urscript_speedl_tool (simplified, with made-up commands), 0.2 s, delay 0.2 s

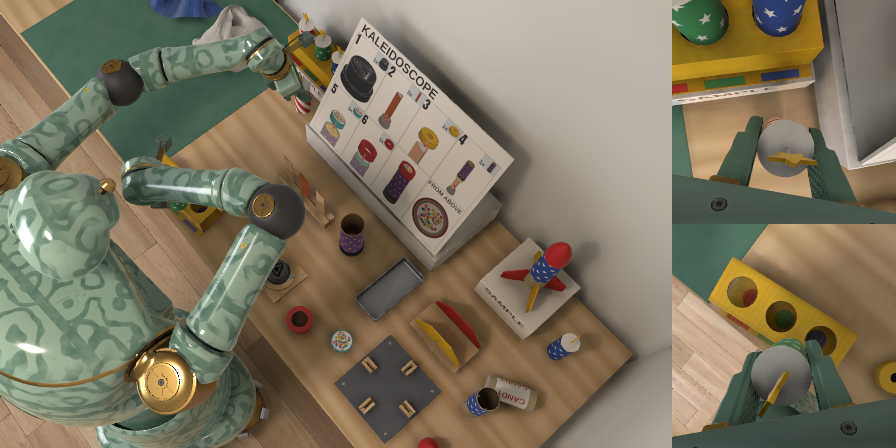R -356 1271 578, -1 94 35, 100 0 3, 37. L -84 1306 846, 38 92 13, 34 0 -94, 37. Base. Camera 1416, 0 93 36, 100 1 0

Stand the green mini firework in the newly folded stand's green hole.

right: speedl(in_tool([0.036, -0.002, 0.022, 0.00, 0.00, 0.00]), a=5)
right: rq_move(178)
left: speedl(in_tool([0.000, 0.000, 0.000, 0.00, 0.00, 0.00]), a=5)
left: rq_move(179)
set_base([0.000, 0.000, 0.00])
